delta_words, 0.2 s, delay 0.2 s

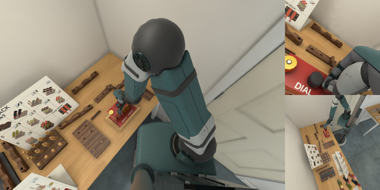R -136 726 316, -5 100 -5, -67 0 75, 0, tips 19 41 122, 18 50 124, 6 58 126. Base. Head 4 64. Camera 929, 0 90 44, 100 0 0

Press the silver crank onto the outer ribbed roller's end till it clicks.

R right 4 up 2 away 1 tipaway 0 open 5t502494500i505501499m501505499 B500500500
